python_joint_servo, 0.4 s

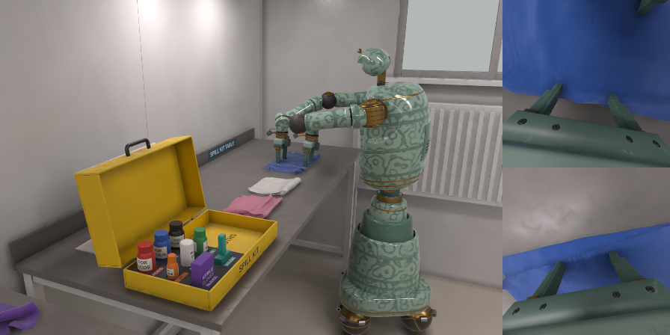R joints 99 -8 -118 48 -94 82 -150, 572 29 14, 1 1 -100, -1 -100 -1, 83. L joints 91 18 -100 109 100 -97 123, 423 30 16, 13 0 -99, 1 -100 0, 85. Torso joints 289. Base. Camera -260 2138 667, 41 -86 -30, -90 -43 -1
right.servo_j([1.734, -0.142, -2.064, 0.841, -1.635, 1.423, -2.620])
right.gripper.move(0.083)
left.servo_j([1.580, 0.320, -1.752, 1.895, 1.744, -1.693, 2.153])
left.gripper.move(0.085)
torso.move(0.289)
base.move(0.000, 0.000, 0.000)

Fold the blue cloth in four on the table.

right.servo_j([1.730, -0.136, -2.063, 0.850, -1.634, 1.417, -2.615])
right.gripper.move(0.074)
left.servo_j([1.578, 0.313, -1.761, 1.896, 1.741, -1.697, 2.165])
left.gripper.move(0.072)
